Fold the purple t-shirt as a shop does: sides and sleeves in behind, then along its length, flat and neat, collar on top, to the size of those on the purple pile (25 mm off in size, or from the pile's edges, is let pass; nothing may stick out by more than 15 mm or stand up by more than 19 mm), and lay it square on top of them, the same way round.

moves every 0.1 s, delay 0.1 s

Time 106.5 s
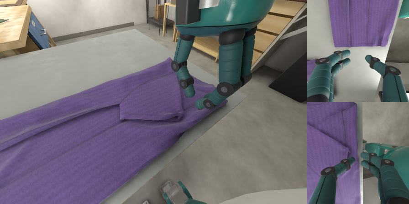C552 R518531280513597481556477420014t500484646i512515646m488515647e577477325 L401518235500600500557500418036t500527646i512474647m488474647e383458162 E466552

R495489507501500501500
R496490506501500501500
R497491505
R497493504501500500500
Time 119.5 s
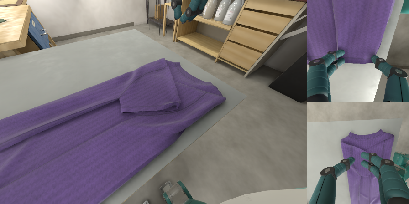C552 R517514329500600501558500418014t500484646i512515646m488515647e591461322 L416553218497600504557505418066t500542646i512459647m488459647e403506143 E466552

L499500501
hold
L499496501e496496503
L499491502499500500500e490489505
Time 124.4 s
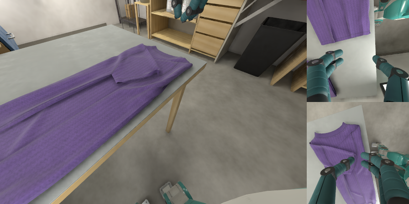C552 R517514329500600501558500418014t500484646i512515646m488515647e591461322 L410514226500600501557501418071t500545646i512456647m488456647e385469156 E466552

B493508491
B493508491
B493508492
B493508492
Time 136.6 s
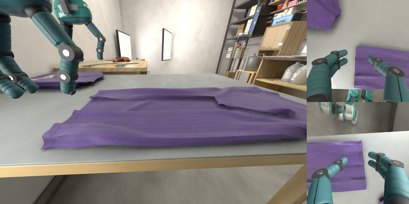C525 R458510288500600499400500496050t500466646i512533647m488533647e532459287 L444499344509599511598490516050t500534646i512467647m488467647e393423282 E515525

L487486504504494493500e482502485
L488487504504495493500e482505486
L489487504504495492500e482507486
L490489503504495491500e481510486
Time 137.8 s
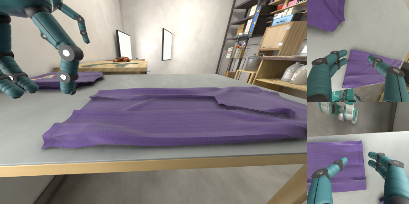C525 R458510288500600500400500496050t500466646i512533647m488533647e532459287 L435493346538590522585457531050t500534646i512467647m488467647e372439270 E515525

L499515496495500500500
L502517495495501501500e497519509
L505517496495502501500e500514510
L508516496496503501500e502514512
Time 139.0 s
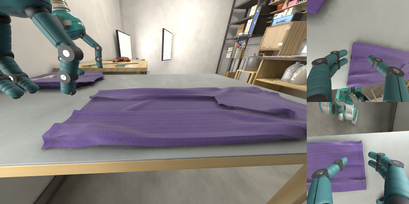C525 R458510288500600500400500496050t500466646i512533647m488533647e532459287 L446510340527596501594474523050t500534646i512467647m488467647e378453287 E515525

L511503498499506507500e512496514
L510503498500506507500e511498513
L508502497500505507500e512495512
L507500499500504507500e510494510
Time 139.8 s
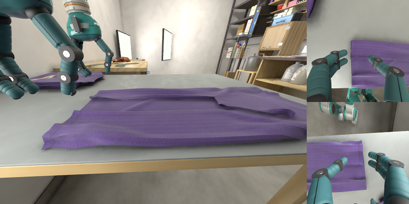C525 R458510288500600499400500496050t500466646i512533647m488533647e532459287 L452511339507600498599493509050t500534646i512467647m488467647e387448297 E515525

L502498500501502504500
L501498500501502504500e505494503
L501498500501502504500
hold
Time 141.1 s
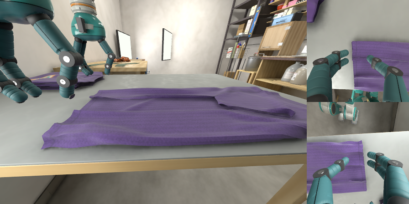C525 R458513288501600500400501496043t500470645i512530647m488530647e532460287 L452513339500600500600500506043t500530645i512470646m488470646e390447299 E515525

R500514499i500501500m500501500 L499514499500498499500i500499500
R499514500501499499500 L499514499e498502499
R499514500501499499500m500501500e497503499 L499514499501499499500e499500499
R500514499500498499500 L499514499501499499500
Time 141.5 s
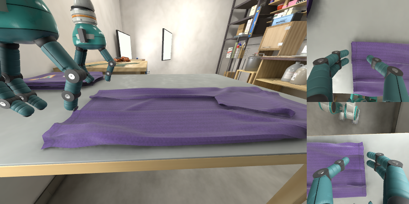C525 R457518288502600500400502494043t500470645i512530646m488529646e531463287 L452518339502600500600498508043t500530645i512470646m488470647e389448299 E515525

R500514499500498499500 L499514499500498499500
R499515500500498499500 L499515499
R499515500500498499500 L498515499500499499500
R500514500500499499500 L499514499500499499500
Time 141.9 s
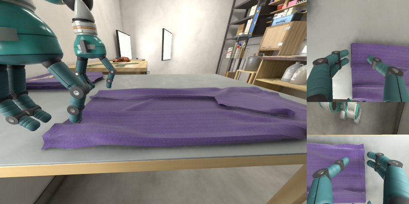C525 R457525288504600500400504491044t500469645i512530646m488530646e530465286 L451525338503600500599497510044t500531645i512470646m488470647e389450299 E515525

R500512499500499499500 L499512499500498499500
R499510499500499499500 L500510499
R499507500 L499507499
R500504500 L499504500
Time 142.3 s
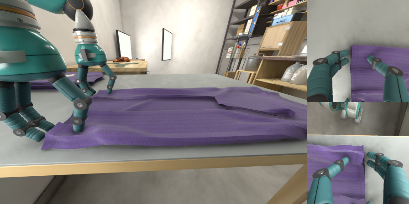C525 R457531288505600500401505489044t500469645i512530646m488530646e528469286 L451530338504600500599496512044t500531645i512470646m488470647e388452299 E515525

R500502500 L500502500
hold
L500502500500500499500m500500499
Rm500501501
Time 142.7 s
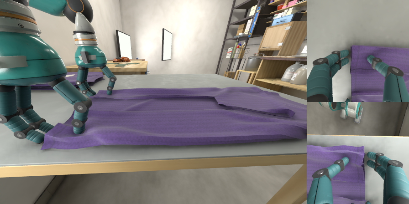C525 R457531288505600500401505489044t500469645i512530646m488529646e528469286 L451531338504600501599496512044t500531645i512470646m488470647e388452299 E515525

Rt500500501 Lt500500501
R501502501500499500500
R501502501500499501500 L500502500500500502500
R501503500500500502500t500501500m500501500 L500502500500500503500t500498500i500502500m500502500
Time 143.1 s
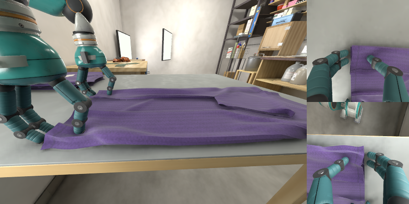C525 R457531288504600501401505488044t500469646i512530646m488529647e529469286 L451531338504600501599496512044t500531646i512470646m488470646e388452299 E515525

R501503500t500505499i500497500m500497500 L501502500t500495499i500503500
R501503501500500501500t500509498i500493499m500493499 Lt500489497i500508499m500507499
R501503501t500517495i500487497m500486497 L501502500499500502500t500498500i500502500m500502500
R501503500499500502500t500520494i500485496m500484496 Lt500492498i500506499m500506499
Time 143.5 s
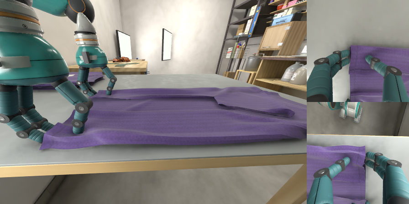C525 R457531288503600501401503489030t500477644i512524646m488523646e530469286 L451531338502600501599498512033t500524644i512475646m488474646e389452300 E515525

R502502500t500525490i500481494m500480493 L501502500t500481494i500515496m500515496
Rt500516494i500486496m500486496 L501502500t500471487i500524492m500523492
R501500500t500507499i500493499m500493499 L501501500500500501500t500474488i500522492m500522493
R501500500t500502501i500496500m500498501 Lt500486495i500513496m500513497
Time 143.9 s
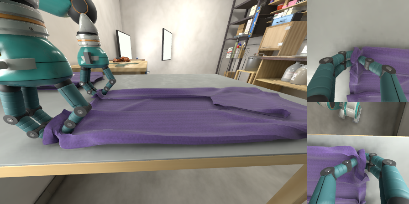C525 R458531288502600500401502489003t500492640i512513643m488510643e531470287 L452531338501600500599499512001t500506638i512489642m488488642e390452300 E515525

R502501500500500501500t500499502i500499501m500501501 L502500500t500494499i500507499m500508499
R502501500t500494503i500502502m500504502 Lt500498501i500504500m500505500
R502501500t500490505i500504503m500507503 L502501501500500501500t500500502i500503501m500503500
R502501500t500492504i500502502m500504502 Lt500500502i500502501m500502500
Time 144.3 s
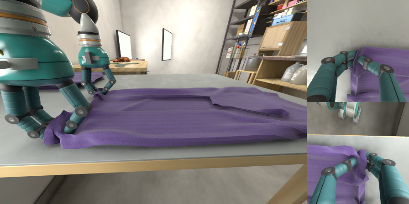C525 R458531288501600500401501489009t500489642i512516646m488514645e533470287 L452531338500600500599500512002t500507641i512489644m488488644e391452301 E515525

Rt500498502i500499500m500500501 L502501500t500501501
R503502501500500500500t500504499i500494498m500494498 Lt500502502i500501500m500501500
Rt500505499i500493498m500493498 L501501500t500503502i500501500m500500501
Rt500503500i500496499m500495499 Lt500503502i500500501m500499501
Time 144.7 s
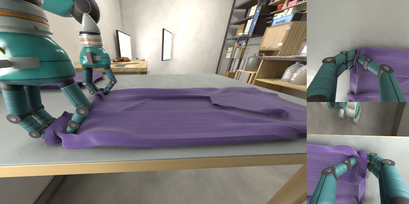C525 R459531288501600500401501488007t500490642i512514646m488513645e533470287 L453531338500600500599500512003t500508642i512488645m488488645e391452301 E515525

Rt500500501i500498500m500498500 Lt500504502i500499501
Rt500508497i500492497m500493497 Lt500496499i500506498m500506498
Rt500518491i500483493m500484493 Lt500485492i500515493m500515494
Rt500526484i500477489m500478489 Lt500475485i500523488m500523489
R500502500m500479490 Lt500475484i500522489m500522489
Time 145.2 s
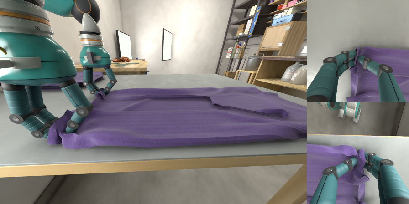C525 R459531288501600500401501489001t500492642i512511645m488509644e533470287 L453531338500600500599500512000t500506642i512492644m488491644e392452302 E515525

Rt500525484i500478489m500479490
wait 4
Ri500478489
R500501500 L500500500
R501500500 L500499500
R502498500 L501497501
R503495500 L503494501
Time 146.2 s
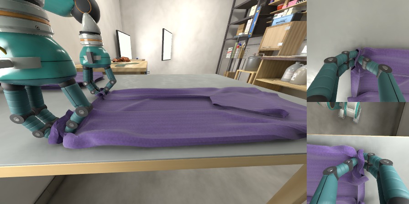C525 R459531288501600500401501489000t500493642i512510645m488508644e534470287 L453531338500600500599500512000t500505642i512492644m488492644e392452301 E515525

R504491500 L505490501
R505488501 L507487500
R507486501t500525484 L508486501
R510485501 L510484501
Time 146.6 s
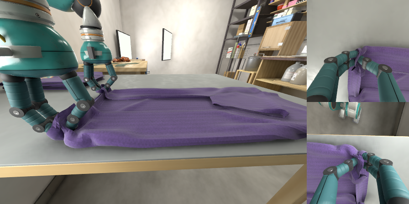C525 R461527288500600500401500488000t500493642i512510645m488507644e536467288 L455526338500600500599500512000t500505642i512492644m488492644e393451302 E515525

R513483501500501499500 L514483501
R515482501e512486503 L517481501500501499500
R517481501500501497500 L519481501500501497500e508493504
R519482501500500496500 L519481501500500496500e509491504
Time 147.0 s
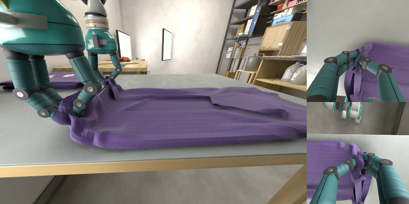C525 R466520288501600501401501489000t500493642i512510645m488507644e540463289 L460520339501600500599499511000t500505642i512492644m488492644e395449304 E515525

R519482501500500496500 L520482501500500496500
R520483501500501495500 L521482502500501496500
R521484501500501495500 L522483502500501495500
R520483501500500495500 L522482501501501495500
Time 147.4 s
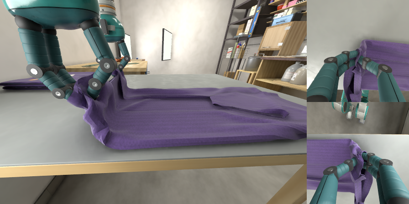C525 R476512289508600501401508490000t500493642i512510645m488507644e546457290 L470511339507600500599493510000t500505642i512492644m488492644e400446306 E515525

R520482502500500495500e511483499 L521482501501500496500
R520483501500501495500e512477498 L520482501500500496500
R520483501500501496500e512475497 L520481502500501496500
R519483501500501496500e512480497 L520482501500501496500
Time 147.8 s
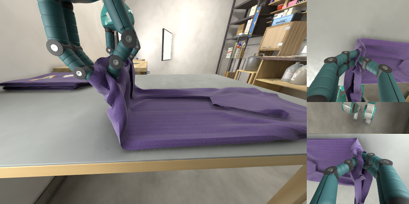C525 R483505289514599501401514491000t500493642i512510645m488507644e550451289 L478504340513599501599487510000t500505642i512492644m488492644e403445308 E515525

R519481502500500496500e512475495 L520480502501500496500
R518482501500500496500e511477494 L519482501500500496500e506495502
R518481501500501496500e511477493 L520480502500501496500i500520490e512493504
R519484501500501496500e512479493 L520484501500501497500
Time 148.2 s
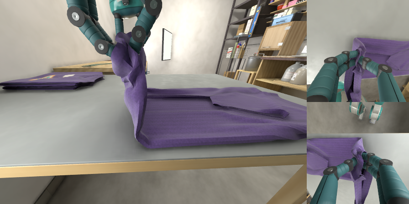C525 R492497290519598502402519492000t500493642i512510645m488507644e555441287 L487496340519598502598481509000t500505642i512492644m488492644e408443309 E515525

R519481502500500496500e513476491 L521480501501501497500t500476485
R519482501500500496500e511478491 L520481501500500496500
R519482501500501496500e510478490 L519482501500500496500
R518481501500501496500e511478489 L520480502501500496500m500521489
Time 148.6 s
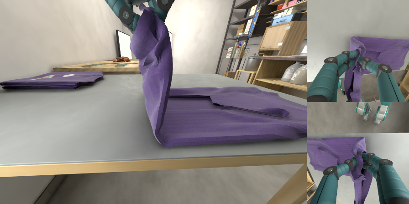C525 R500489290524597501403524492000t500493642i512510645m488507644e560431284 L496488341523597501597477508000t500505642i512492644m488492644e414440312 E515525

R519482501500501496500e511484491 L520482501501501497500i500521489
R519482501500500496500e511485491 L520482501500501496500
R519482501500500496500e510481488 L520481502500500496500
R519482502501501496500e510481487 L519481501500500496500
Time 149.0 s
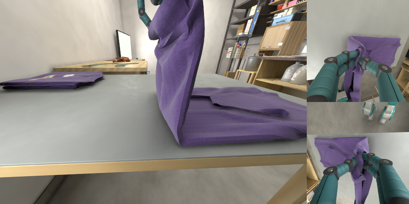C525 R508482291529596501405529493000t500493642i512510645m488507644e565423280 L504480341529596502596471507000t500505642i512492644m488492644e420437313 E515525

R519482501501501496500e510486489 L519481501501501496500
R518482501500500496500e510490491 L519481501501501496500
R518482501500500496500 L520481501500500497500
R518482502500501496500 L520481502500500497500
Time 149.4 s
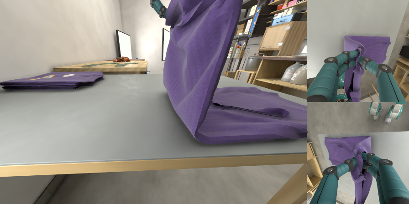C525 R517473291535594502407535494000t500493642i512510645m488507644e570416274 L514470342534594502594465506000t500505642i512492644m488492644e428434314 E515525

R518482501500501496500 L519482501501501496500
R517484501500500497500 L517484501501501496500
R514486501501500497500e508491491 L515486501500500497500
R512488501e504486488 L513488501500500498500
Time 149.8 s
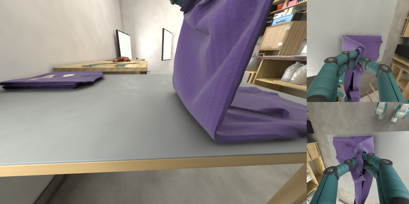C525 R525465292539592502408539495000t500493642i512510645m488507644e574413271 L522463343539592502592461505000t500505642i512492644m488492644e435432314 E515525

R510490500500501498500e503486488 L511489501501500498500
R508492500500500498500 L508492501501500498500
R505495501500500498500 L506494501
R503497501 L504497500
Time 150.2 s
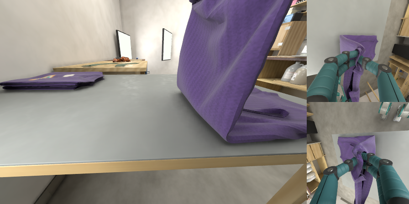C525 R529462292542591502409542496000t500493642i512510645m488507644e575409268 L526459343541591503591459505000t500505642i512492644m488492644e437431314 E515525

R502498500 L502498500
hold
hold
hold
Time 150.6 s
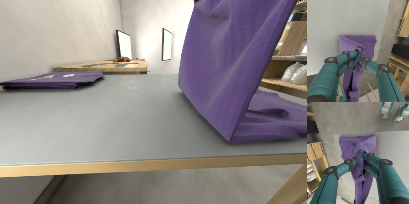C525 R530461292542590502410543496000t500493642i512510645m488507644e576409267 L527458343541591503591459505000t500505642i512492644m488492644e439430313 E515525

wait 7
R499500500 L499500500
R498500500 L498500500 B501498500
R496500500 L497500500 B501497500
R496500500 L496500500 B501495500
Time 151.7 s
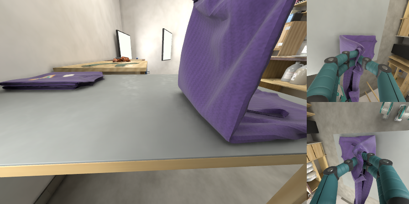C525 R529461292543590502410543496000t500493642i512510644m488507644e575409268 L526458343541591503591458505000t500505642i512492644m488492644e438431313 E515525

R495500499 L494500499 B502494500
R493499499 L493500499 B502493500
R492500500 L492500500 B502492500
R490500500 L490500500 B503491500
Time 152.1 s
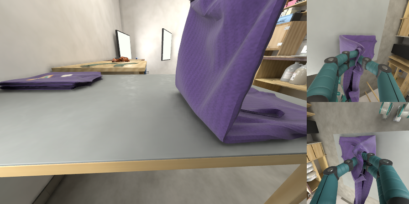C525 R526461292543590502410543496000t500493642i512510644m488507644e572409268 L523458343541591503591459505000t500505642i512492644m488492644e435431313 E515525

R489500499 L489499499 B504490500
R488500500 L488500500 B504489500
R488500500 L488500500 B504488500
R487500499 L487500499 B504487500
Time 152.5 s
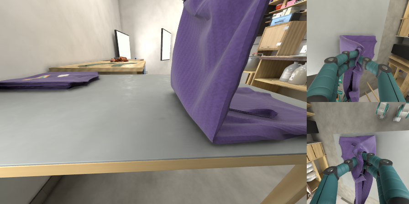C525 R521461292543590502410543496000t500493642i512510644m488507644e568409269 L518458343541591503591459505000t500505642i512492644m488492644e430431313 E515525

R486500499 L486499499 B504486500
R485500499e486497500 L485500499 B504485500
R484500499 L485500499 B505485500
R484500499 L484500499 B505485500
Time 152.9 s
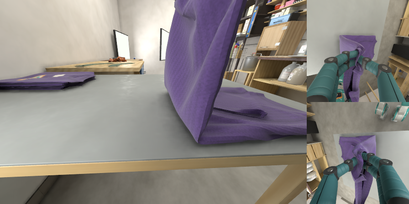C525 R515461291543590502410543496000t500493642i512510644m488507644e562409270 L512458342541591503591458505000t500505642i512492644m488492644e425432312 E515525

R484500499 L483500500 B505484500
R483500499 L483500500 B505484501
R483500499 L484499499 B505484501
R483500500 L483500499 B505484500
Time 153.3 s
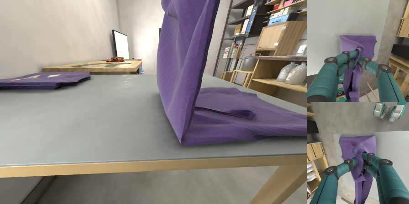C525 R508461291543590502410543496000t500493642i512510644m488507644e555409271 L505458342541591503591458505000t500505642i512492644m488492644e419433311 E515525

R483500499 L482500499 B505483500
R484500499 L484500499 B505484500
R484500499 L484500499 B505484500
R484500499e485499497 L484500499 B505485500
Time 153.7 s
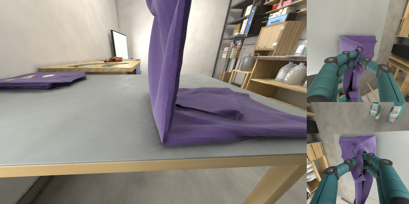C525 R500461290543590502410543496000t500493642i512509644m488507644e547410271 L497458341541591503591459505000t500505642i512492644m488492644e412434308 E515525

R484500499e485499496 L484500500 B505485500
R486500499 L486500500e489499494 B504486500
R486500500 L486500499e489499494 B504487500
R487500499 L487499499e488499493 B504487500
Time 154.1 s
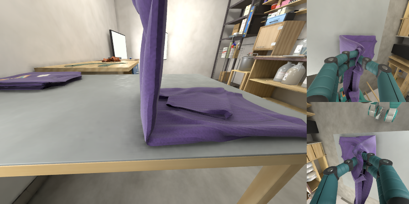C525 R494461290543590502410543496000t500493642i512509644m488507644e541410270 L491458341541591503591459505000t500505642i512492644m488492644e407434306 E515525

R487500499 L488500500 B504488500
R489500500 L489499500 B503489500
R490500500 L490500499 B503490500
R491500499 L490500499 B503491500
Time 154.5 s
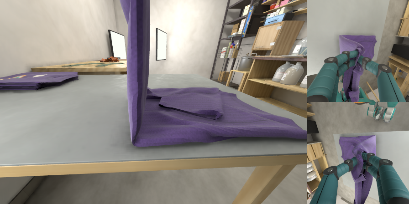C525 R489461290542591502410543496000t500493642i512509644m488507644e536410270 L487458341541591503591458505000t500505642i512492644m488492644e403434304 E515525

R492500499 L492500500 B502493500
R494500500 L493500500 B502494500
R495500500 L494500499 B502495500
R496500500 L496500500 B501496500
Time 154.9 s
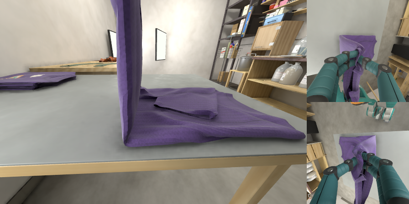C525 R486461290542591502410543496000t500493642i512509644m488507644e533411269 L483458341542591503591458505000t500505642i512492644m488492644e401434303 E515525

R497500500 L498500500
B500499500
hold
hold
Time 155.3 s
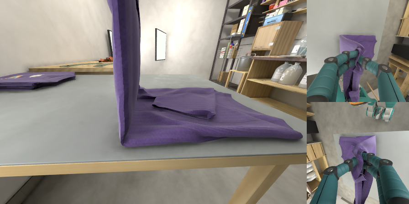C525 R485461290543590502410543496000t500493642i512509644m488507644e532412269 L483458341541591503591458505000t500505642i512492644m488492644e401434302 E515525

hold
hold
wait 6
R501501500 L501501500
R502502500 L502503500500500501500
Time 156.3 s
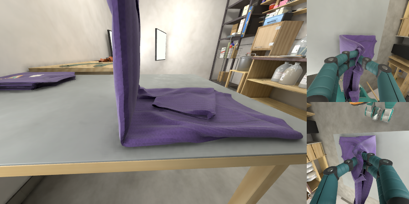C525 R485461290542591502410543496000t500493642i512509644m488507644e533412269 L483458341541591503591458505000t500505642i512492644m488492644e401434302 E515525

R505504500500500501500 L505505500
R507506500500500502500 L507507500500500502500
R509508500500500503500 L510510500500500502500
R511510500500500503500 L512512501500500503500
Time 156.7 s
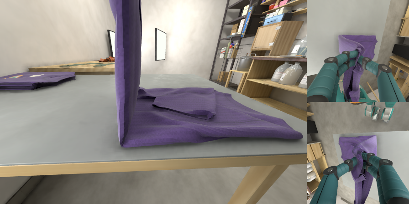C525 R487463290541591502409541496000t500493642i512509644m488507644e535412270 L484460341540592503592460505000t500505642i512492644m488492644e402434303 E515525

R514513500499500504500 L514513501500500504500
R517515500499500504500 L516515501500500504500
R519516500500500505500 L519517501500500504500
R519517500500500505500 L520519500500500504500
